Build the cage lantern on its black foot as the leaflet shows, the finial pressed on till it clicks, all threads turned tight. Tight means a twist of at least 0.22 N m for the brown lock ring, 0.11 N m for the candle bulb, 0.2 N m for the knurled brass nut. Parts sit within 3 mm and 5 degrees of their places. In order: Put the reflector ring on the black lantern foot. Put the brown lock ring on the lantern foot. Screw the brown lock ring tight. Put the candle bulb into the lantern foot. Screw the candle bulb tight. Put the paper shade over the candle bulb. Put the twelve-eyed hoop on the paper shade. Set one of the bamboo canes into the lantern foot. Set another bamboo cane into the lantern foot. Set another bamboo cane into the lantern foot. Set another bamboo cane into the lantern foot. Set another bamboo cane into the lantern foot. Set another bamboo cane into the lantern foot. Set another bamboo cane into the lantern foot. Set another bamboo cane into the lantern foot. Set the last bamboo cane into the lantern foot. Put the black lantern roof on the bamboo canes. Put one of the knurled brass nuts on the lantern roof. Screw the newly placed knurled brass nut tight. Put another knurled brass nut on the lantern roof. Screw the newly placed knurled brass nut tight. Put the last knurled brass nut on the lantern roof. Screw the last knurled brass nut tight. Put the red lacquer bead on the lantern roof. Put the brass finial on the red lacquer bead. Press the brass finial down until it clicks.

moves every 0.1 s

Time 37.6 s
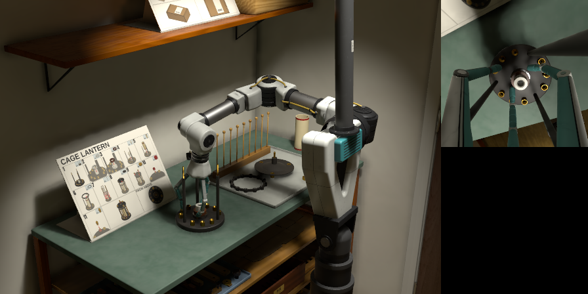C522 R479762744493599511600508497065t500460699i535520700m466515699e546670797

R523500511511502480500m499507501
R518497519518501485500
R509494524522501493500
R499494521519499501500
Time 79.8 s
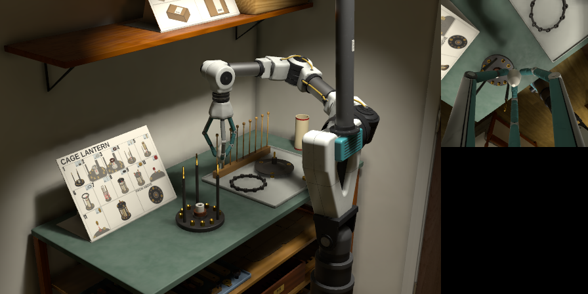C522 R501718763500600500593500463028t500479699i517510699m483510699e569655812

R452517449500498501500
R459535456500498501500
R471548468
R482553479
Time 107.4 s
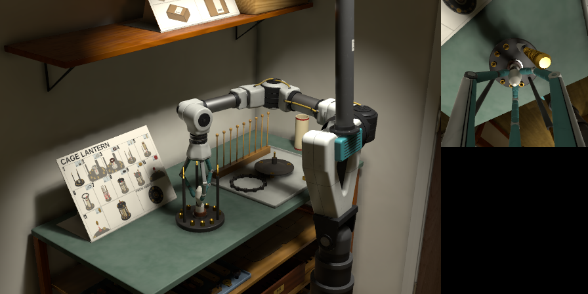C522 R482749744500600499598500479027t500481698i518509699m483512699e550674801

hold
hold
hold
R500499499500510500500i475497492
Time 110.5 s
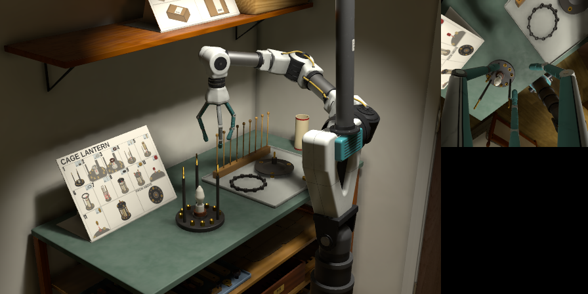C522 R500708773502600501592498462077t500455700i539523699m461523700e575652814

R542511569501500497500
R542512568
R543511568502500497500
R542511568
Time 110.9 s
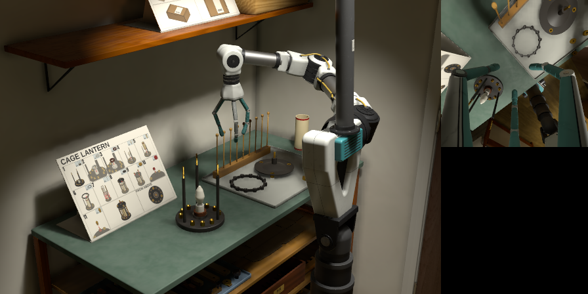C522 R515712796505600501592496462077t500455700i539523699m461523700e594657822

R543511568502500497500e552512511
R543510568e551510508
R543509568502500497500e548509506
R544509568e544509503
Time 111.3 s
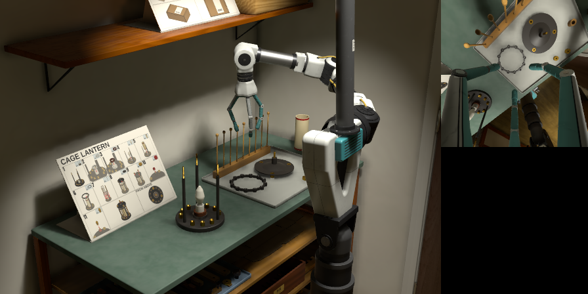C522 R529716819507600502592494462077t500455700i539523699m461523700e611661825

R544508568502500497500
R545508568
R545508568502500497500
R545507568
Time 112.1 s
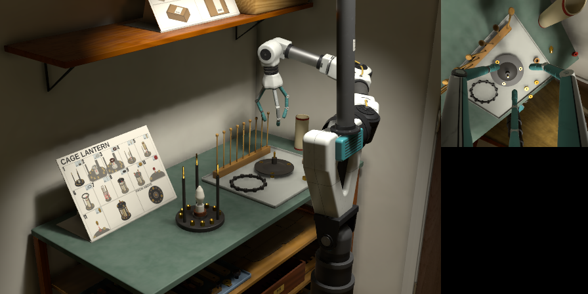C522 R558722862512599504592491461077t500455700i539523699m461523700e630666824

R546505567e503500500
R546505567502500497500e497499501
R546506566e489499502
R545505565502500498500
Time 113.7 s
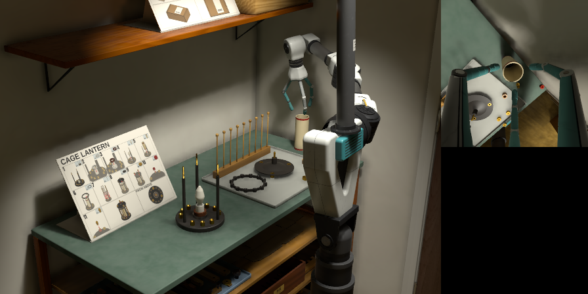C522 R591726911517598507591487461077t500455700i539523699m461523700e620665825

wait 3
R501498495
hold
hold
R500498497
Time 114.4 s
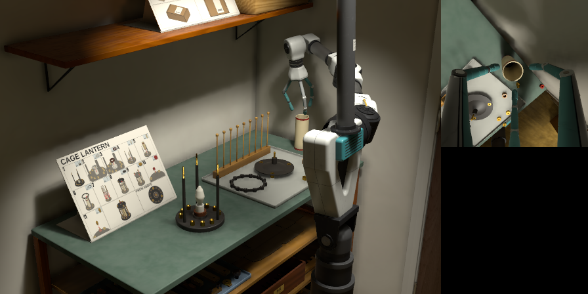C522 R591726910517598507591487461077t500455700i539523699m461523700e621665825

hold
hold
R501506497
R502514497
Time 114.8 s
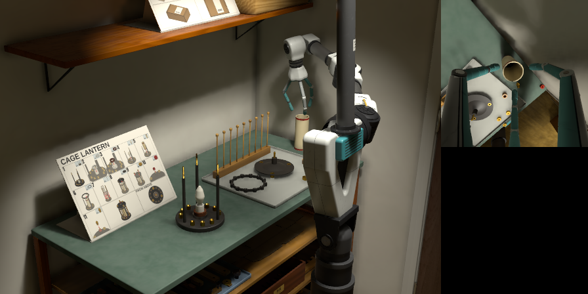C522 R591727910517598507591487461077t500455700i539523699m461523700e620665825

R502521497
R502522497
R501521497
R501517497
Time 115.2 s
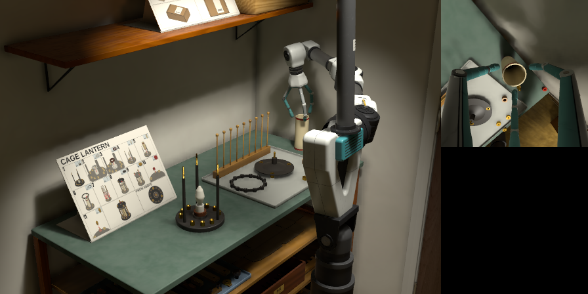C522 R592734910518598507591486461077t500455700i539523699m461523700e622668826

R501511497
hold
R500500497
hold
hold
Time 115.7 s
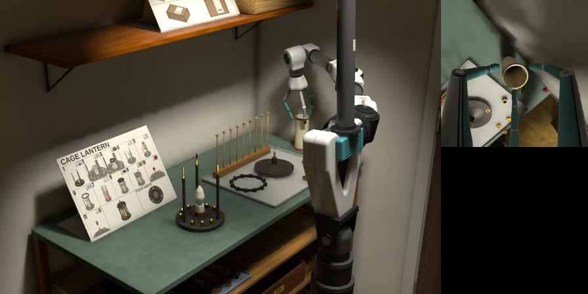C522 R592737910517598507591487461077t500455700i539523699m461523700e623670826

hold
R500500497t500505500i496497500m504497500
R500502497
Rt500505500i496498500m504497500
Rt500505500i496498500m505497500
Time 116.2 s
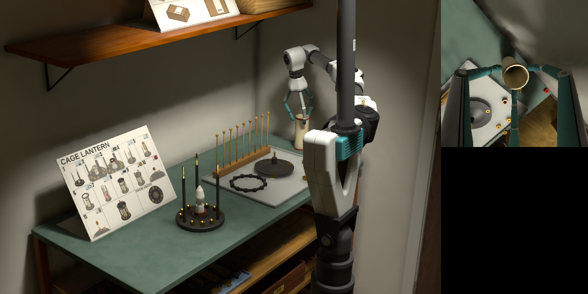C522 R592738910517598507591487461068t500460700i535520699m465520700e623670826

R501499498t500506500i496498500m505497500
Rt500506500i496498500m505497500
Rt500506500i496498500m505497500
Rt500501500i500500501m505497500
R500498497t500504499i495497499m505497499
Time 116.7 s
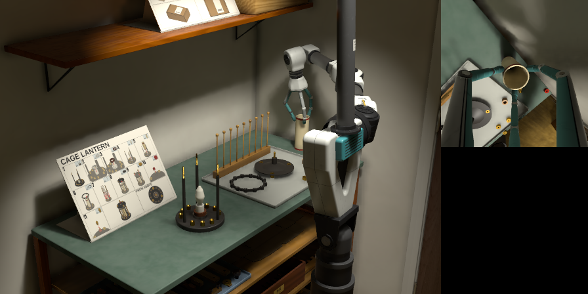C522 R592738910517598507591487461057t500466700i532519700m470517700e623670826

Rt500506498i492495498m507496498
Ri491495498
Ri493495498
hold
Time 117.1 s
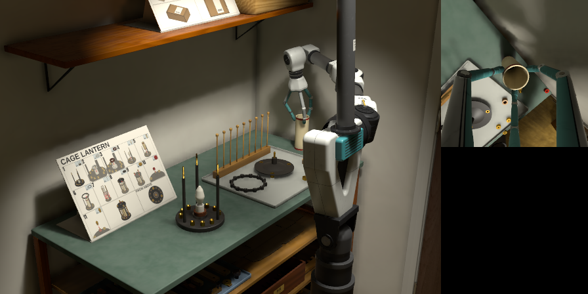C522 R592738910517598507591487461055t500467699i531518699m471517700e623670826

hold
hold
R500496498
R500487497
R499477495
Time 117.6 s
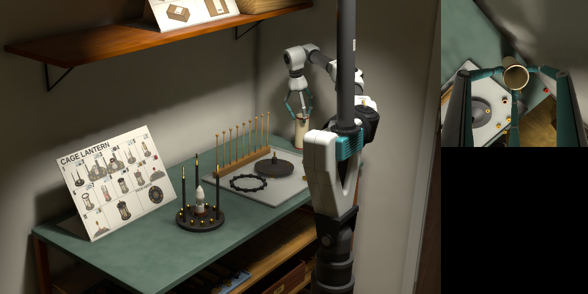C522 R592738910517598507591487461055t500467699i531518699m471517700e623670826

R495468486500497500500
R488465474500493500500
R481468458499488501500
R475472445498485501500
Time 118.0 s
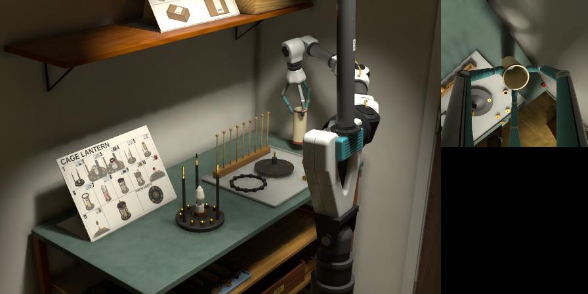C522 R587727902516598508594487469055t500467699i531518699m471517700e628666825

R470476437497483501500
R468478433497481501500
R467478432497481501500e517498495
R468478432498481502500e512496497
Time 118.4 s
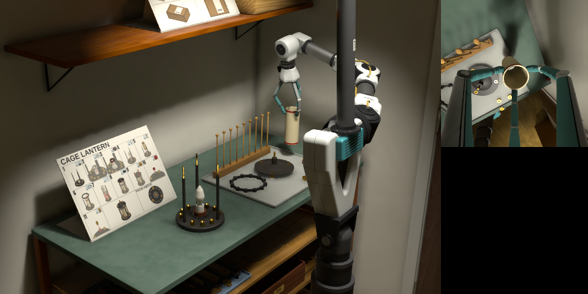C522 R576720881513599510599488489055t500467699i531518699m471517700e637666823

R468478432498481502500
R467478432498481502500
R467478433497481501500
R468478433497481501500
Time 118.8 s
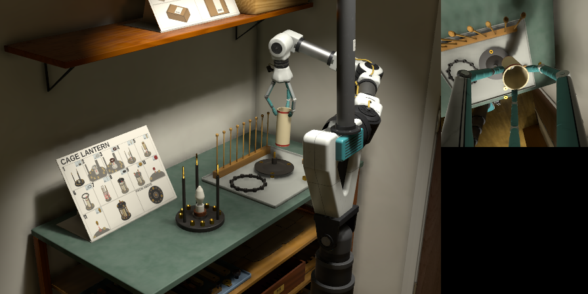C522 R565713860509599511599489511055t500467699i531518699m471517700e639664822

R468479433498481501500
R468479433499481501500e487489501
R467479433499481501500
R466479433499481501500
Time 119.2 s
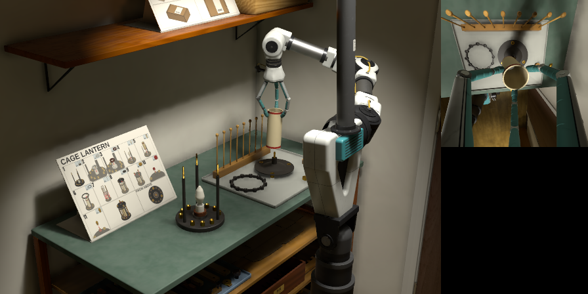C522 R554706839506599512594490533055t500467699i531518699m471517700e634661823

R466481433499481501500
R465483433499481501500e472482500
R463484434499481501500e469477498
R462486434500481501500e463478497
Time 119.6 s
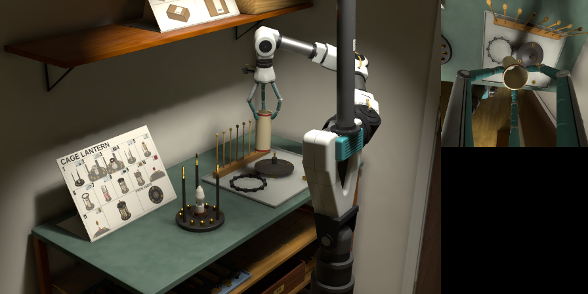C522 R543701820503599512586491550055t500467699i531518699m471517700e624655823

R461489435500480501500e459481496
R459491436500480501500e455484495
R458493436500480501500e451484492
R457494436500481501500
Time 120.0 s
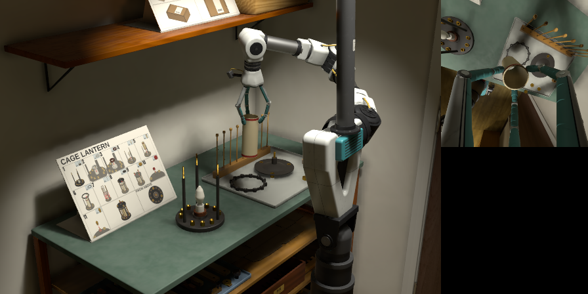C522 R527698797499599513571492570055t500467699i531518699m471517700e609648821

R456497437501481500500
R455499438501481501500
R454500439501481501500
R453501439501481501500e445489477
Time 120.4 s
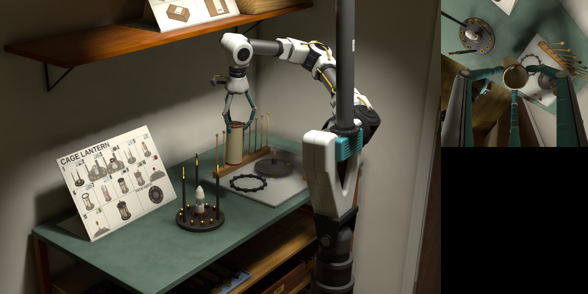C522 R511698777496599514554491583055t500467699i531518699m471517700e589644816

R453501440501481501500
R453502440502481501500
R454502440502481501500
R455502442502482501500
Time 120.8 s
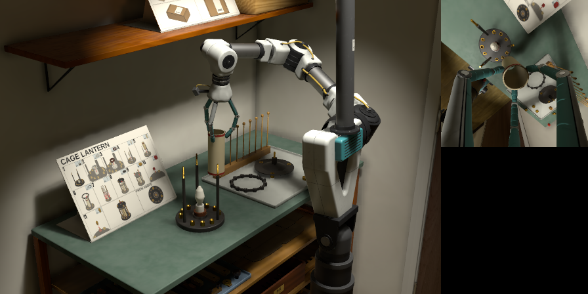C522 R497699761493599515538489592055t500467699i531518699m471517700e569640806

R459502448502484501500
R466501455502486501500
R475501467501489501500
R484500477501493501500
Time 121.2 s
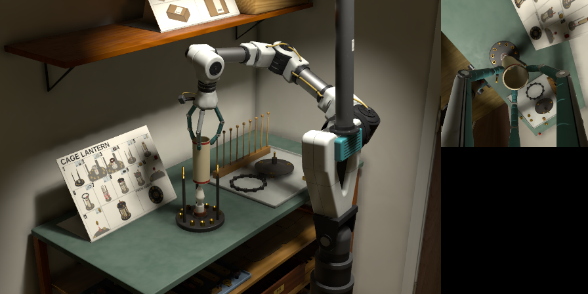C522 R484700746490598515522487597055t500467699i531518699m471517700e555639795

R491500487500496501500
hold
hold
hold
hold
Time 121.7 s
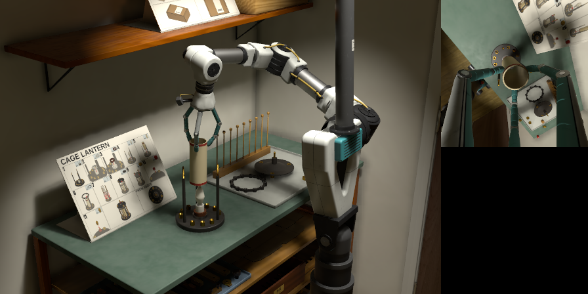C522 R482700743489598515518487598055t500467699i531518699m471517700e553640793

hold
hold
R501499500
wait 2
R500499499
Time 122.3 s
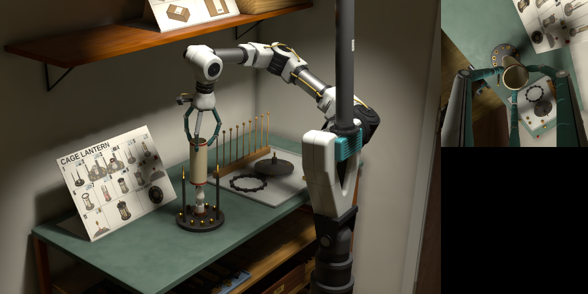C522 R482700743489598515518487598055t500467699i531518699m471517700e553640794

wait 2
R500499498501500499500
R501501497501500498500
R501509497
R501520498500500498500
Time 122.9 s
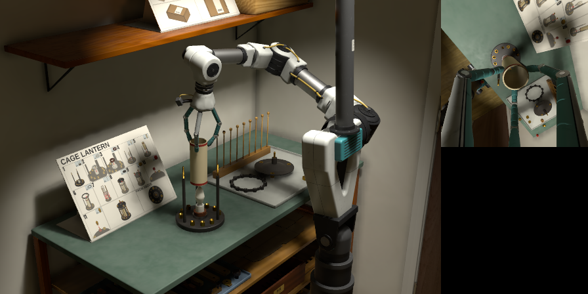C522 R482700743490598515518487597055t500467699i531518699m471517700e552640793

R501534499
R500545499e497520508
R500551498
R500552498
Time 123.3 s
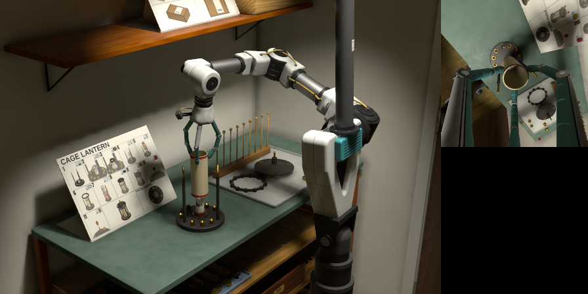C522 R482712743492598515518487597055t500467699i531518699m471517700e551646795

R501546498
R501538499
R501527498
R501520499
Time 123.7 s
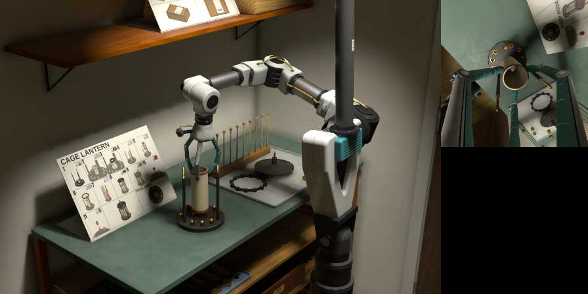C522 R482727743492598515518486597055t500467699i531518699m471517700e549652796

R500516498
R500514499
R500510499
hold
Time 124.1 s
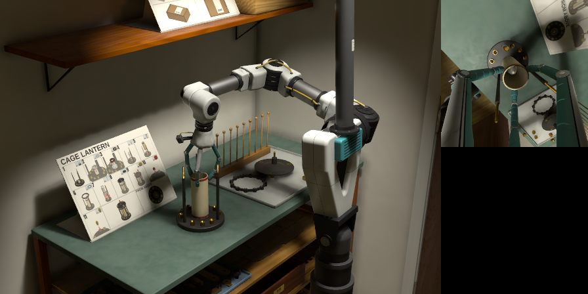C522 R482733743492598515518487597055t500467699i531518699m471517700e549655797

hold
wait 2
Rt500503500i496498500m503498499
R500498498t500499500i500500501m500500501
Ri501500500m499500500
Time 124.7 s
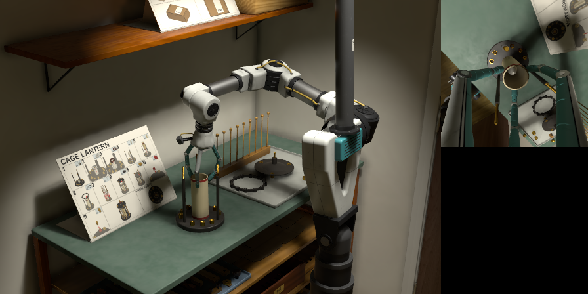C522 R482733743491598515518487597057t500466699i532519700m470517700e549655797

Rt500498500i501500500m499501500
Rt500498500i502501499m498501499
R500497499t500497500i502501500m498502500
R500488499t500492500i507504500m492505500
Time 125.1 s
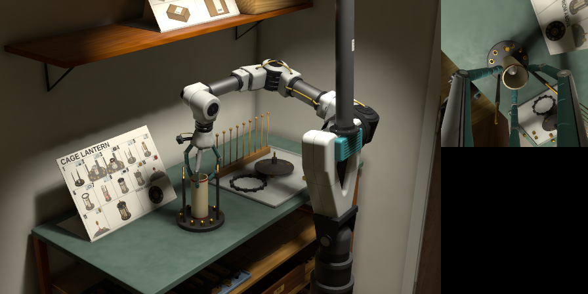C522 R482733743491598515518487597063t500462699i534520699m468519700e549655797

R501477499t500487500i511507500m488507500
R501461500t500484500i515508500m485508500
R503449505500501500500t500483500i515509500m485508500
R509448521499502500500t500483500i515509500m485508500
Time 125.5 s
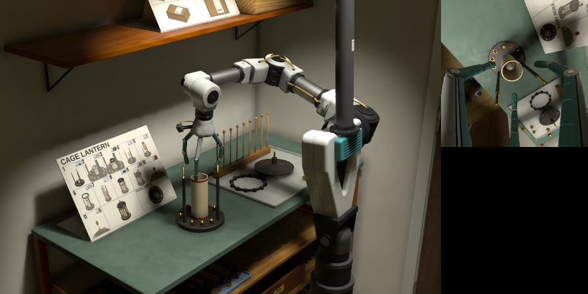C522 R483721744491598515518487597105t500441700i552530700m449529700e550650796

R516456539498503499500t500483500i515509500m485508500
R524476557497505499500t500484500i515508500m485509500
R528494567497506499500t500486500i512507500m488507500e552507541
R532511570497506498500i506503500e555514541
